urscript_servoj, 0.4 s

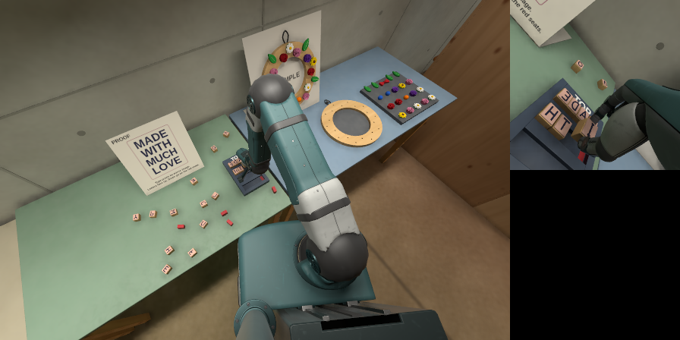R joints -19 63 116 -43 -11, 533 172 71, 17 -7 -98, 88 47 12, 12, tips 15 29 124, 16 67 125, 6 45 63. Torso joints 831. Base. Camera 6 168 945, 48 -4 -87, -8 -100 0
servoj([-0.3325, 1.0932, 2.0226, -0.7513, -0.1976])
rq_move(224)
set_thumb([0.015, 0.029, 0.124])
set_index([0.016, 0.067, 0.125])
set_middle([0.006, 0.045, 0.063])
set_torso([0.831])
set_base([0.000, 0.000, 0.0000])

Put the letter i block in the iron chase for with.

servoj([-0.3239, 1.1316, 2.0042, -0.7782, -0.1813])
rq_move(255)
set_thumb([0.016, 0.041, 0.120])
set_index([0.017, 0.055, 0.122])
set_base([0.000, 0.000, 0.0002])
